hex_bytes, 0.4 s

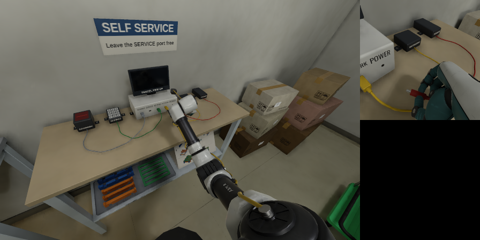R 47 507 639, -34 91 25, 59 1 81, 0, tips 18 35 106, 19 56 108, 7 45 63, -11 43 56, -22 42 51. Base. Head -35 35. Camera 548, 5 66 75, 100 -7 0

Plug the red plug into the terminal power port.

93183C86568A80FB26FFF7FE7A98287F484C829800800800800800800800800800800800800800800
